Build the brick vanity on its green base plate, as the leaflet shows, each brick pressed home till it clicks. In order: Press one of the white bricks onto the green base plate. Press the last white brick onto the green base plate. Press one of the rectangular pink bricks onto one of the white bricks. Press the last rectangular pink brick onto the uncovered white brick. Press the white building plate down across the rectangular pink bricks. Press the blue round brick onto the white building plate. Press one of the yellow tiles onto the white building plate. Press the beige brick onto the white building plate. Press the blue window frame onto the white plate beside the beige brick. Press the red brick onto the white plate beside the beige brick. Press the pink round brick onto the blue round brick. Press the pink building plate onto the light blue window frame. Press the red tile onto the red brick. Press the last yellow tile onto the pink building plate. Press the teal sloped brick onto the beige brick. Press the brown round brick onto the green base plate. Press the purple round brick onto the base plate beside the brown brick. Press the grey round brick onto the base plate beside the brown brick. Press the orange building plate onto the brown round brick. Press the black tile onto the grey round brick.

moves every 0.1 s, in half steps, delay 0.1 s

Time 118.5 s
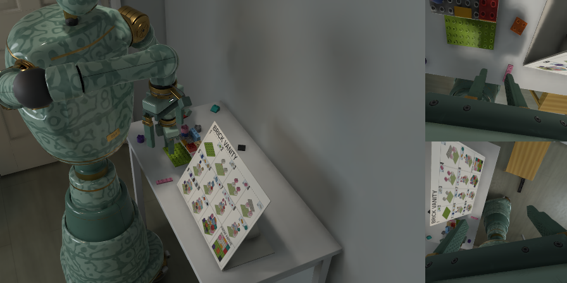C539 R469700502500600500443500418110e401649476 L461800597500600501537501407034e454751671

L477588440498506500500
L484576458
L494554479498502500500
L498532496
hold
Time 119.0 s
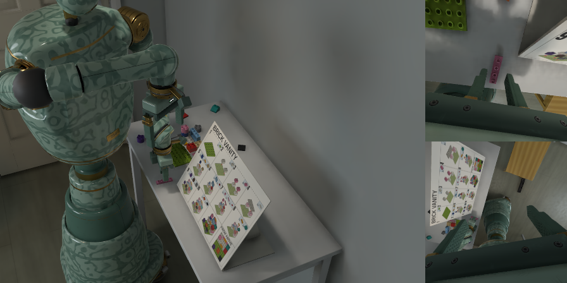C539 R469700502500600500443500418110e401649476 L457819584500600501533501406034e449759656

L500504504
hold
L500500502
hold
hold
L498508500500498500500
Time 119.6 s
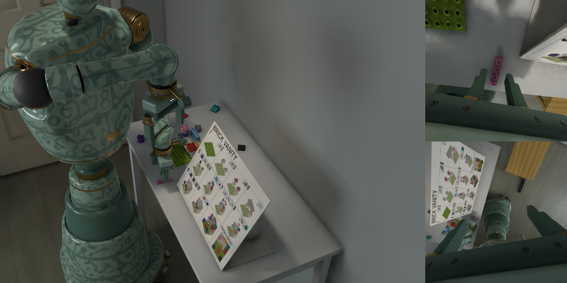C539 R469700502500600500443500418110e401649476 L457820585500600500533500406034e449759656

L498518500
L498522500
L500520500
L500512500
L500504500500500500466
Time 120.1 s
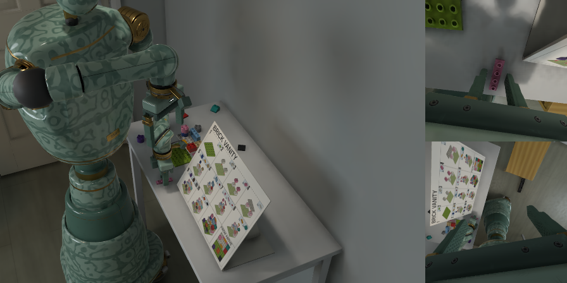C539 R469700502500600500443500418110e401649476 L456825585500600500534500406034e448759655

hold
hold
hold
L500496500
L500486500
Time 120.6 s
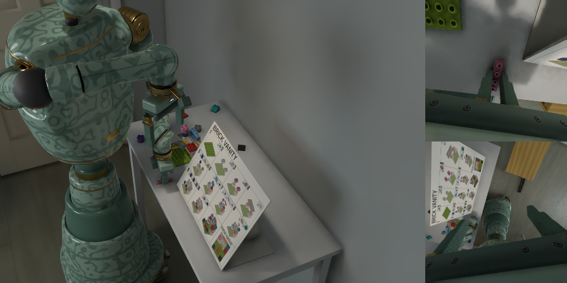C539 R469700502500600500443500418110e401649476 L456825584500600500534500406015e448759655

L500472502
L500444502e505498509
L500420502e505498509
L509402515e507494513
L519398532500504500500
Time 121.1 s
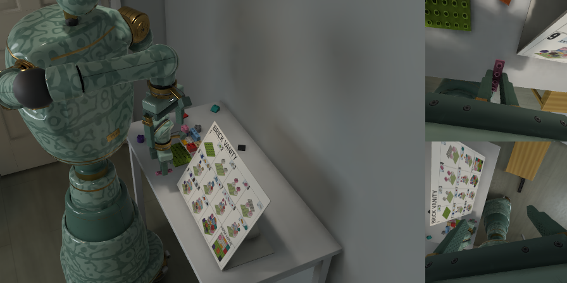C539 R469700502500600500443500418110e401649476 L457811585500600500534500406015e449759657

L535414555500526500500
L547438575502552500500
L551464585504570502500e555434581
L551484585502580502500e542424586
L549494583500584500500e533418583
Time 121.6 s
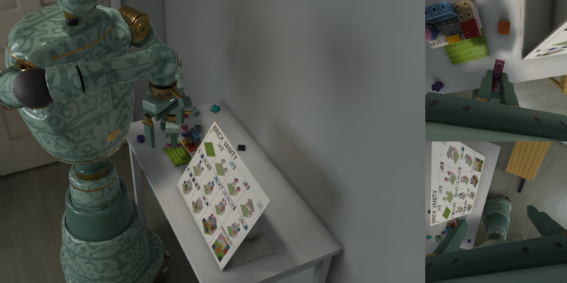C539 R469701502500600500443500418110e401649476 L467794602500600500493500400015e459748672

L547498581500584500500e529410577
L549502583500586500500e528400569
L551504583500584500500e529392561
L549506581500576500500e528392549
L542512572500560500500
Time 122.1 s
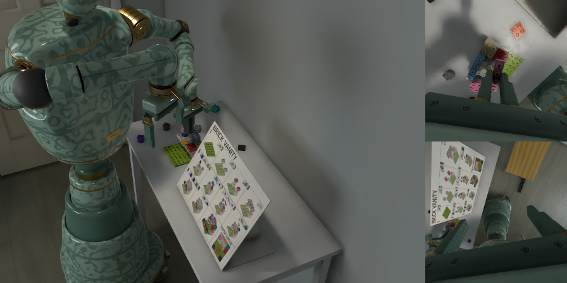C539 R469700502500600500443500418110e401649476 L480794624500600499425500434015e467723692

L526518547500538500500
L510522519500518500500
L502514504
hold
L498500500
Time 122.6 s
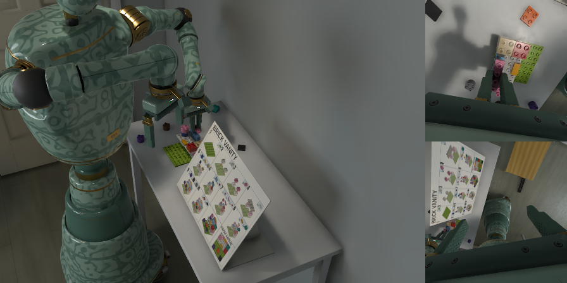C539 R469700502500600500443500418110e401649476 L485798632500600499411500454015e469711696

hold
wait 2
L500510500
L498518500
L498518500
L498512500
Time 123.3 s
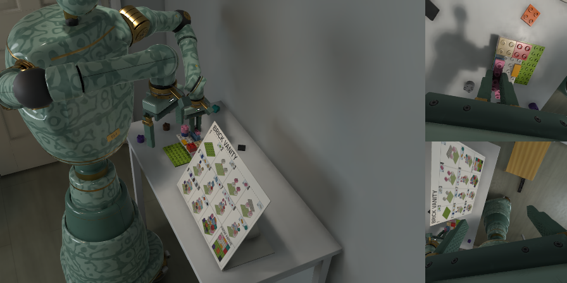C539 R469700502500600500443500418110e401649476 L485801632500600499411500454015e468714696

hold
hold
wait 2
L500502500
L500506500
L500512500
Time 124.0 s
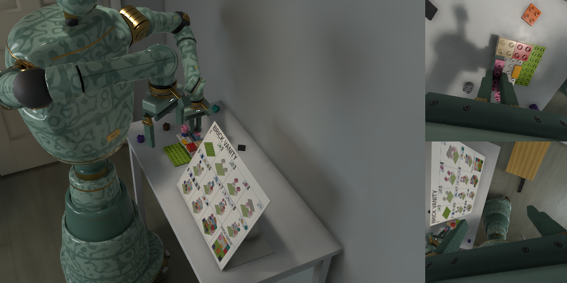C539 R468700502500600500443500418110e401649476 L485802632500600499411500454015e467715695

L500516500
L500516500
hold
hold
L500510500
L500506500
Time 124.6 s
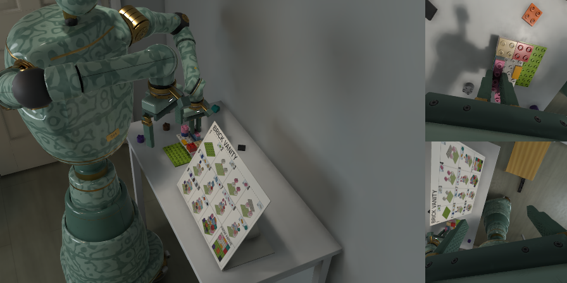C539 R468700502500600500443500418110e401649476 L485803632501600499411500454015e467716695

L500500500
hold
hold
L498500502
hold
hold
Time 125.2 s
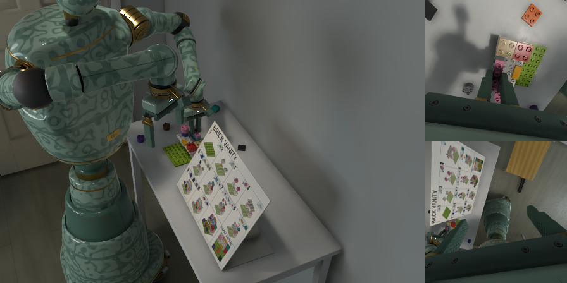C539 R468700502500600500443500418110e401649476 L485803632500600499411500454015e467716695

hold
L500500500e476524502
Le450546501
L498500500e436558498
L498500498e430564492
Le429564484
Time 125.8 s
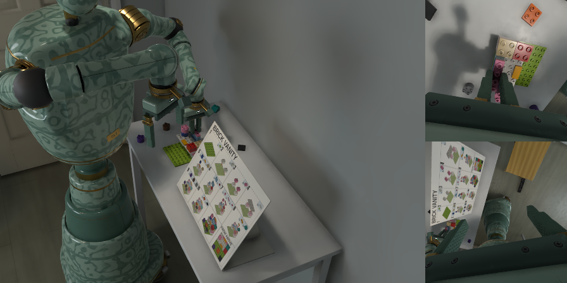C539 R469700502500600500443500418110e401649476 L485803632500600499411500454015e458724696

Le426566475
L498500498e427566465
Le428564457
Le430562447
L500500498500502500500e435558440
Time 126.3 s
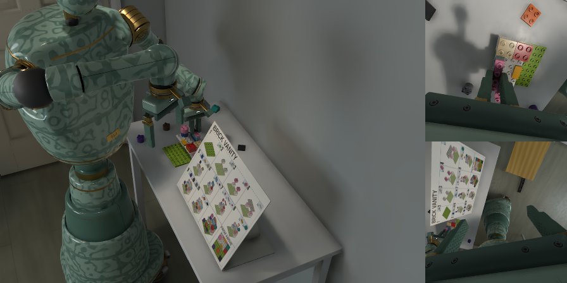C539 R469700502500600500443500418110e401649476 L485803632500600499411500454015e439741688

Le456540454
hold
hold
L500500500500498500510
hold
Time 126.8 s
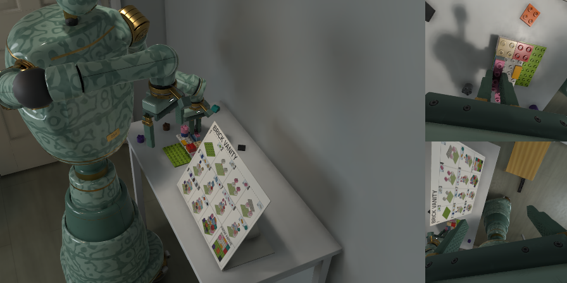C539 R469700502500600500443500418110e401649476 L485803632500600499411500454015e430749680

L500500500500500500500
hold
L500496500
L500484500
L497470506500496500500
L491460533500478500500
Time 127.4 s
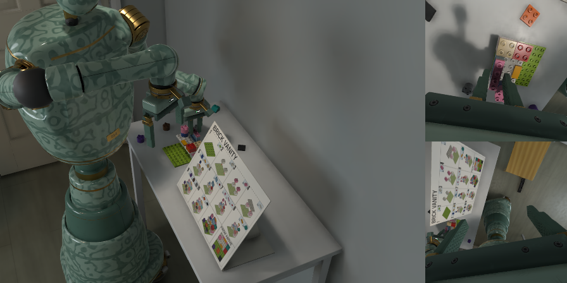C539 R469700502500600500443500418110e401649476 L485802632500600499411500454025e430748680

L484456567500456500525e457472532
L475462594500434500500e429466530
L472476606500420500500e418468519
L472498608502412500500e416478498
L472520604502410502500e423492481
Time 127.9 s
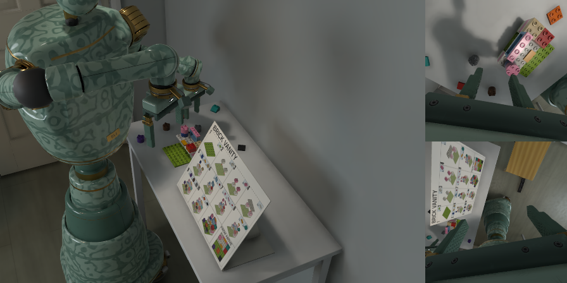C539 R468700502500600500443500418110e401649476 L481792651501600499441500420050e417741687

L475540596502410502500e437504468
L478554590502408500500e451516459
L478568586502408500500e466524453
L478578582502412500500e480528452
L479582572502422500500e494530457
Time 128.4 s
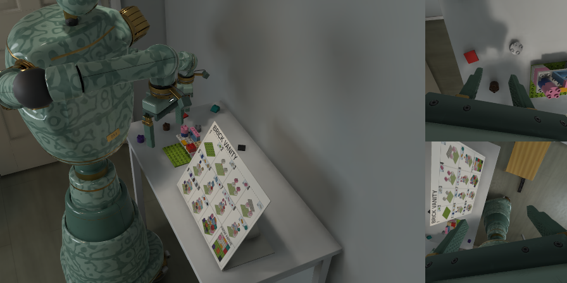C539 R468700502500600500443500418110e401649476 L474803677500600499520499402050e402743679

L482580561502438500500e505528464
L489564537502460500500
L495542516502482500500
L498522502502494498500
L500506500
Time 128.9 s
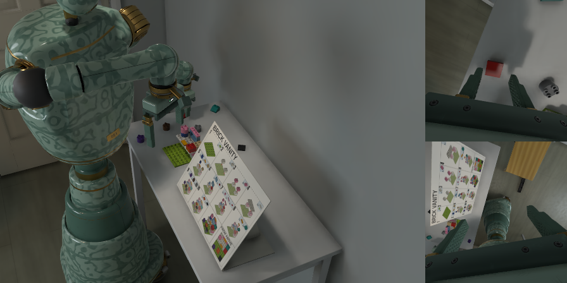C539 R469700502500600500443500418110e401649476 L471821690499600500563500423050e404749671

hold
L500500500500500500500
hold
hold
L500504504
L499510510500498500500
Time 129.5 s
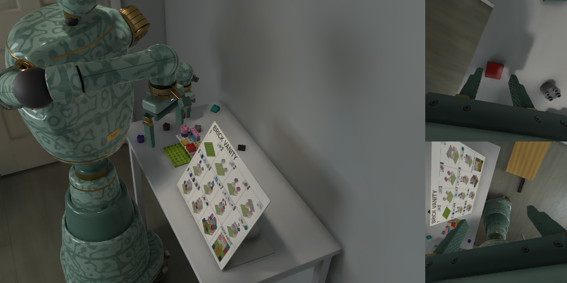C539 R469700502500600500443500418110e401649476 L471822690500600500564500423050e403749670

L499516508
L500516504
L500510502
hold
hold
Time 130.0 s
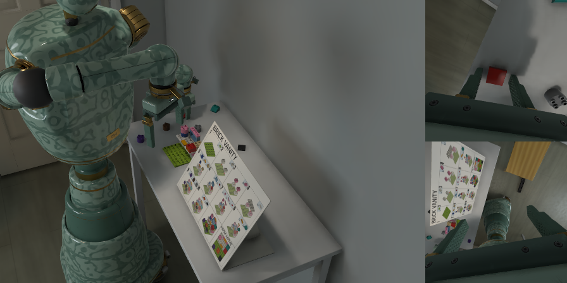C539 R469700502500600500443500418110e401649476 L471825691500600500565500424050e405750670

hold
L500498500500500500460
L500500500500500500460
L500500500500500500468
hold
L500492498
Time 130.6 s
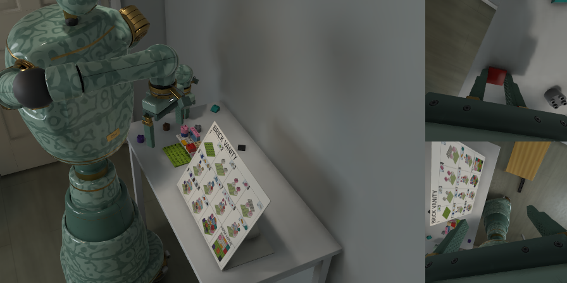C539 R468700502500600500443500418110e401649476 L471825691500600500565500424031e405750670

L500480498
L501464484
L506448458500502500500
L508434434500506500500
L511428419500508502500
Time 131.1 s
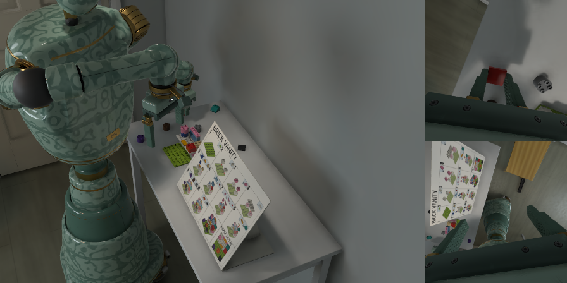C539 R469700502500600500443500418110e401649476 L472816685501600501564500423031e402748670

L514428407498508502500e501506492
L515432405498510500500e511510493
L515436397498510500500e521514494
L516446391500510502500e535520493
L516462387500512502500
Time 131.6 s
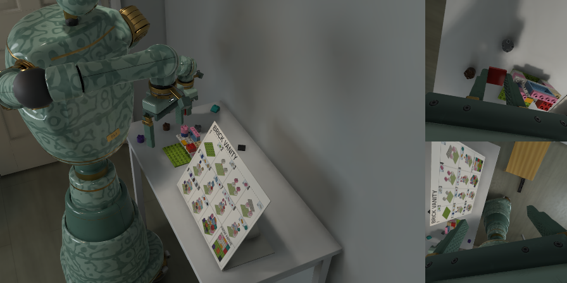C539 R468700502500600500443500418110e401649476 L475798660501600500557500418031e403750669

L519478383498512500500
L519492381498510500500
L517506381498510500500e547538442
L516522389498508500500e538534435
L515532405500506500500e531524447
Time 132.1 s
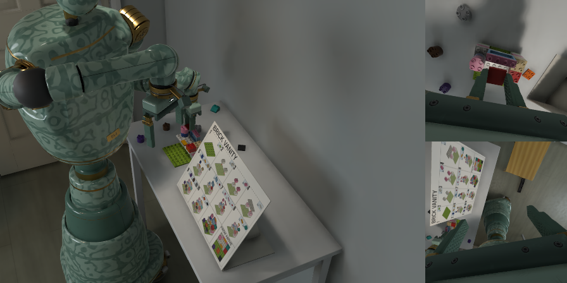C539 R469701502500600500443500418110e401649476 L480795629500600500549500413031e415758660

L508536432
L503534466498502498500
L501524490
hold
hold
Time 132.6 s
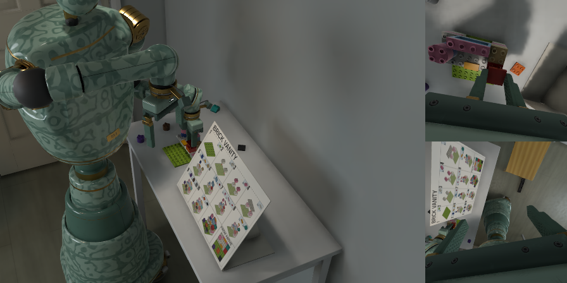C539 R469700502500600500443500418110e401649476 L482804617501600500547499412031e420761653

hold
L497506506500502500500
L497512508
L497512506
L498510504
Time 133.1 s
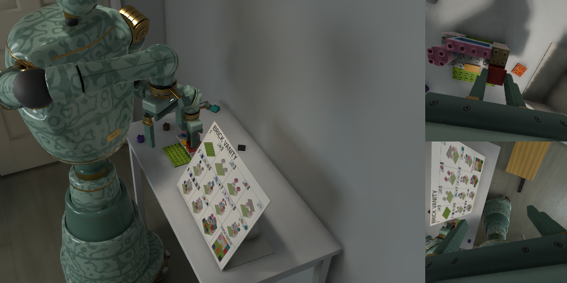C539 R469700502500600500443500418110e401649476 L482805617501600500546499411031e420761655

L500510500
L500508500
hold
hold
hold
L500500500502500502500
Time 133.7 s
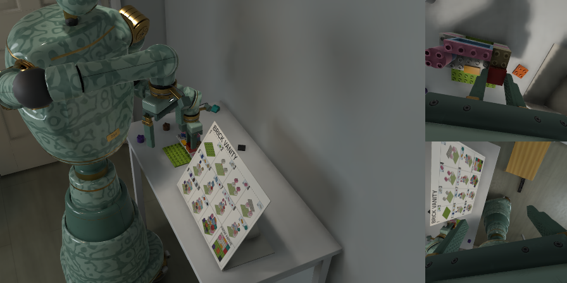C539 R468700502500600500443500418110e401649476 L482807618501600499546499411031e420760656

hold
L502500500
L502502502
L500506502
L500512502
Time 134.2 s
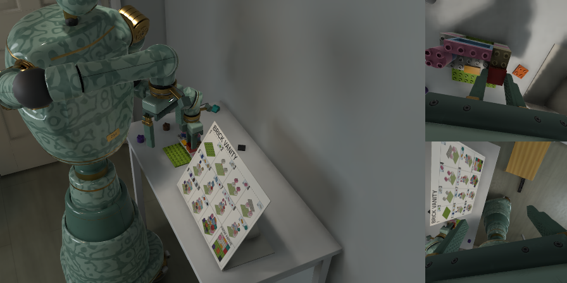C539 R468700502500600500443500418110e401649476 L482807618500600500546500411031e421761655

L498516502
L498516502
L498518502
hold
L500516502
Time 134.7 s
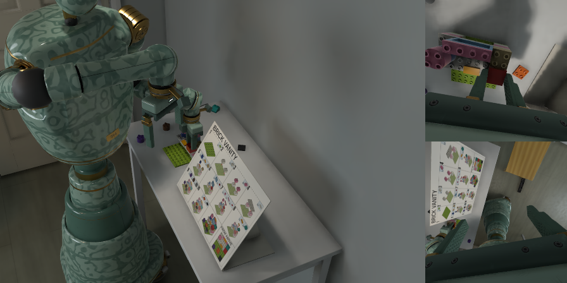C539 R468700502500600500443500418110e401649476 L482808618500600500546500411031e421760655

L500510502
L500506502
L500502502
hold
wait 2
Le521490534
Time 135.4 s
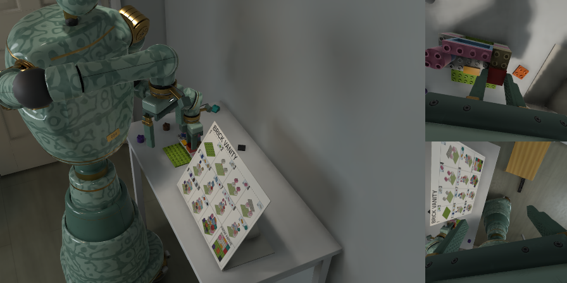C539 R468700502500600500443500418110e401649476 L482808618500600500546500411031e421761655

Le550478573
Le568466587
L498504502500500500500e579458583
L498504504e583452576
Le587448564
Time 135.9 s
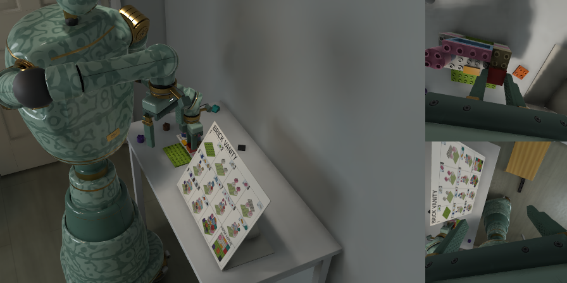C539 R468700502500600500443500418110e401649476 L482808617500600500546500411031e434754671

Le588444550
L500504504e589440540
Le584442528
L500504504e579442517
L500504504502498500500e574446509
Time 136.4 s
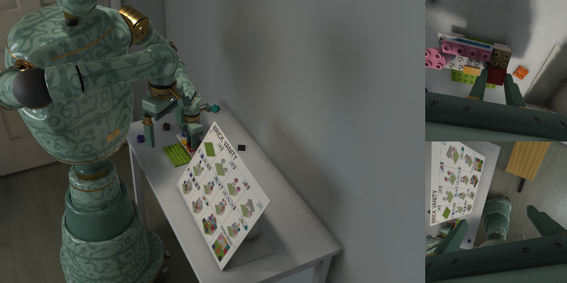C539 R468700502500600500443500418110e401649476 L482808617500600499546499411031e457740684

L499504506e568450502
Le560454497
Le553458493
Le547462488
L501504506e543466488
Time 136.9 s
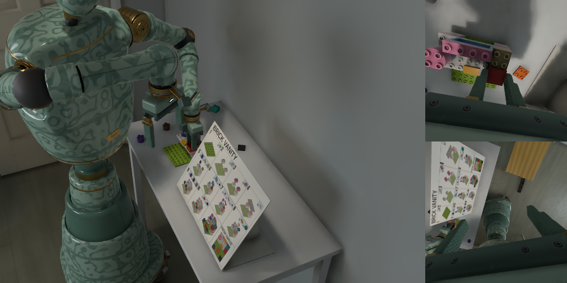C539 R468700502500600500443500418110e401649476 L482808617500600499546499411031e474726684

Le537470487
Le535470485
L500504504502500498500e534472483
Le532476483
Le530476483
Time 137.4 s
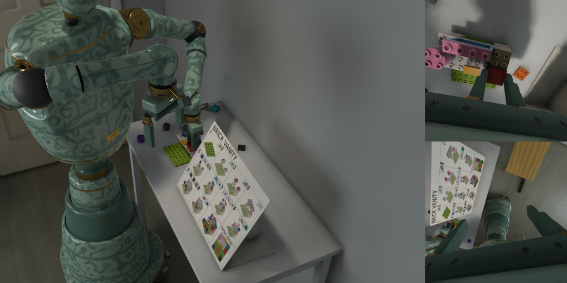C539 R468700502500600500443500418110e401649476 L482808617500600499546499411031e484718681

L502504504e526478484
Le515488489
hold
hold
L500500500500500500500
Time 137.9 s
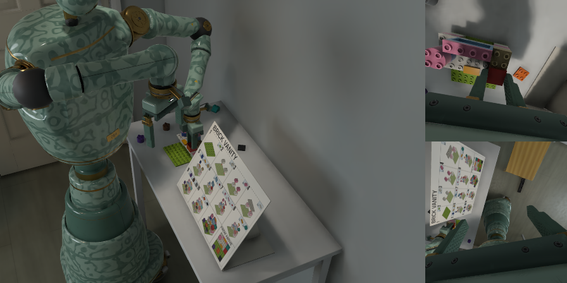C539 R468700502500600500443500418110e401649476 L482808617500600500546499411031e489713678

hold
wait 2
L500500500500500500510
hold
hold
L498490502
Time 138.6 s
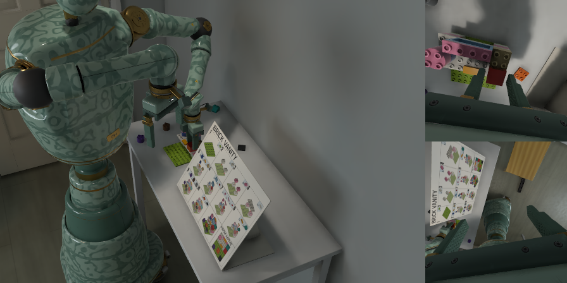C539 R469700502500600500443500418110e401649476 L482808617500600500546499411041e489713678

L498478502
L508460503502514500500
L522446502502532500500
L536454501500558500500
L542474502500584500500
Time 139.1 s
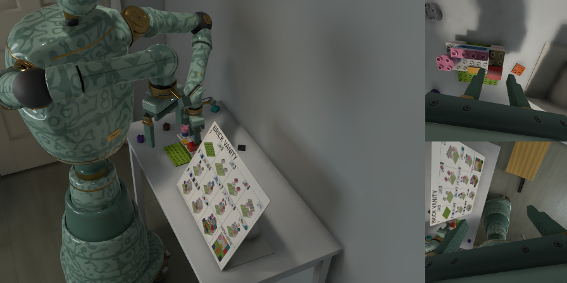C539 R469700502500600500443500418110e401649476 L485798618501600500531500405041e489709680

L542488504500596500500
L542494504500598500493
L540500502500600498500
L536502501500600498500
L534504501500600500500
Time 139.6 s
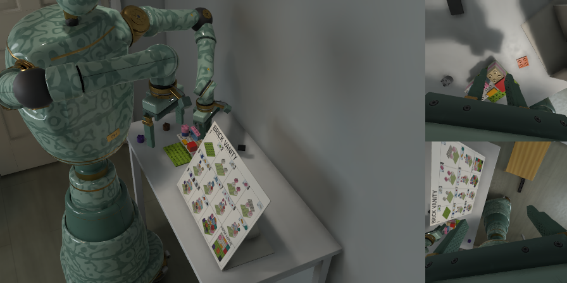C539 R469700502500600500443500418110e401649476 L496796618502600499446500416034e489705681

L534504501498600500500
L534506501498598500500
L534508501498600500500e509496491
L532512501498600500500
L532512501498600500500
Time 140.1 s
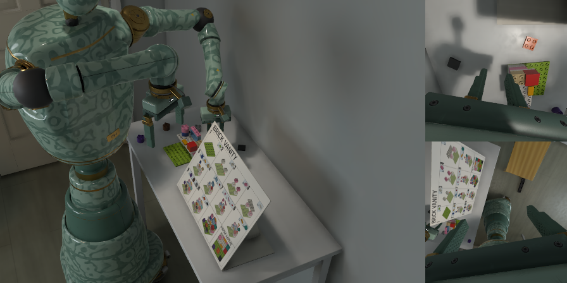C539 R469700502500600500443500418110e401649476 L504798619500600497401500484034e491704680

L532516499498600500500
L534518497498600502500
L537520491500598502500
L542522480498594500500
L549528452498568500500
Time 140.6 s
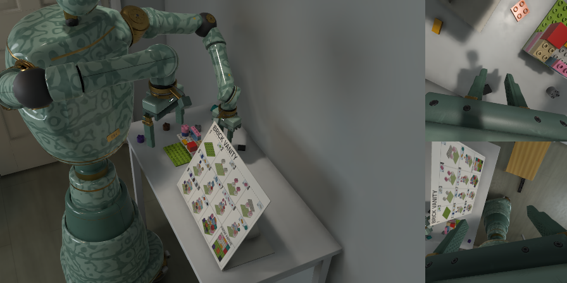C539 R469700502500600500443500418110e401649476 L515803617496600497434500575034e493707675

L555534421500530500500
L558534397e532544390
L552532390e525540384
L545536398e511542384
L536544413e498544389
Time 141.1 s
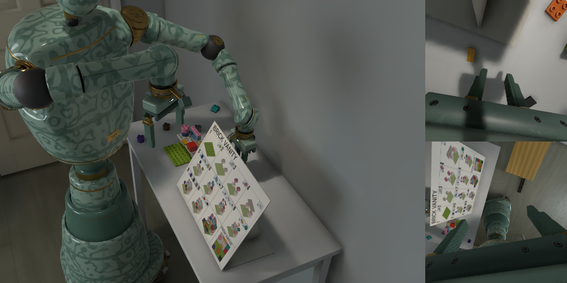C539 R469701502500600500443500418110e401649476 L529813594494600497452500588034e500718651

L522544440e490536415
L509538469
L503524490
hold
hold
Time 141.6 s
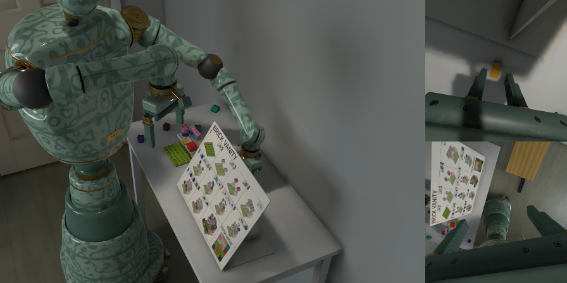C539 R469700502500600500443500418110e401649476 L533822583494600497452500587034e499726632

L500500502500500498500
hold
hold
L496504498
L491510493
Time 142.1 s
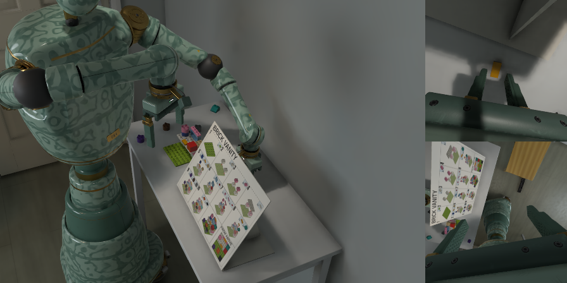C539 R469700502500600500443500418110e401649476 L533822583495600497452500587034e499727632

L491514493
L494516495
L498512498
hold
hold
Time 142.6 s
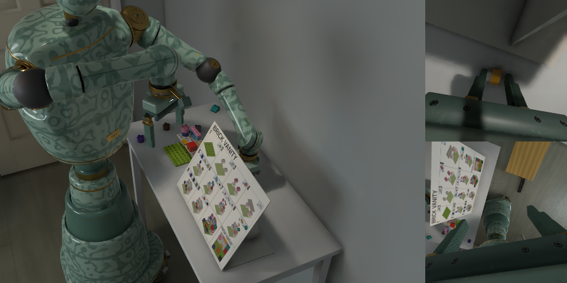C539 R469700502500600500443500418110e401649476 L532826582495600497451500587033e497729629

hold
L500498502500500500466
hold
hold
hold
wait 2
